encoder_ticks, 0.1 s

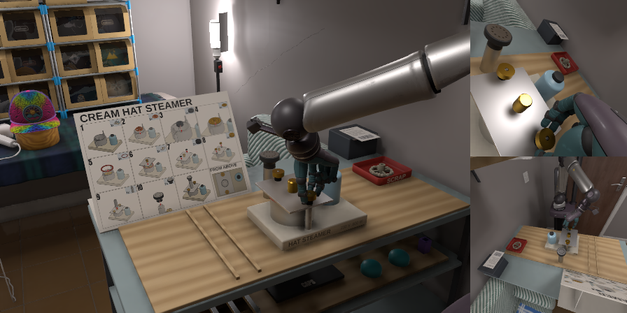R joints -25 18 8 97 -40 77 113, 477 126 128, -1 0 -100, 39 -92 0, 31, tips 14 24 125, 24 70 126, 6 71 126, -10 40 63, -21 39 59. Torso joints 593. Base. Camera -161 690 586, 79 -47 -40, -52 -85 -2
1760,2248,2138,3154,1597,2926,3339,31,14,24,125,24,70,126,6,71,126,-10,40,63,-21,39,59,593,0,0,2048

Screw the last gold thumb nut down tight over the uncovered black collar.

1818,2137,2159,3292,1550,2658,3045,31,15,25,125,24,69,125,6,71,126,-10,40,65,-21,39,59,593,0,0,2048
